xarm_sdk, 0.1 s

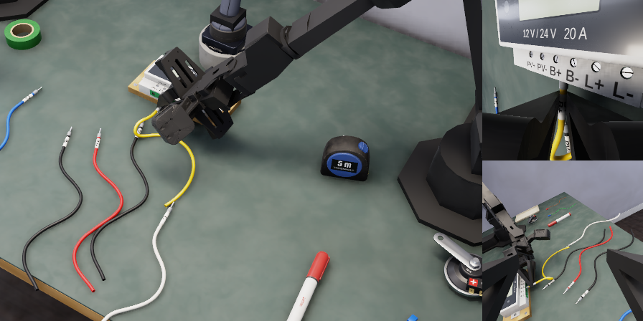R 308 -250 242, 15 95 -28, 92 -24 -32, 66. L 183 -12 27, -1 -72 -70, 2 70 -72, 4. Camera 925 542 948, -58 -32 -75, -51 86 3
right.set_servo_cartesian([308.1, -249.9, 241.6, -131.4, -64.8, 29.5])
right.set_gripper_position(850)
left.set_servo_cartesian([182.8, -12.5, 27.0, -134.3, 0.3, 178.5])
left.set_gripper_position(54)

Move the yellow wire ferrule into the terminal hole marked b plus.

right.set_servo_cartesian([307.9, -250.0, 241.5, -131.6, -64.8, 29.7])
left.set_servo_cartesian([182.7, -12.2, 26.7, -134.3, 0.3, 178.5])
left.set_gripper_position(0)
